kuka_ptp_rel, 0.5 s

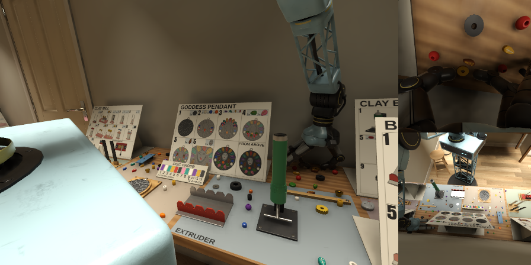R joints -5 67 -1 69 7 43 -127, 890 91 785, 2 7 -100, -60 80 4, 31, tips 0 -29 158, 30 125 157, 0 26 160, -30 124 157. Torso joints 565. Camera 153 -163 1141, 59 77 -26, 78 -62 -8

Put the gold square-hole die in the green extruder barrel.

PTP_REL {A1 0.02, A2 0.09, A3 0.01, A4 -0.08, A5 -0.01, A6 -0.01, A7 -0.01}
GRIP(20.2)
SET_thumb({thumb_x 0.0, thumb_y 4.9, thumb_z -0.1})
SET_middle({middle_x 0.0, middle_y -6.2, middle_z -0.7})
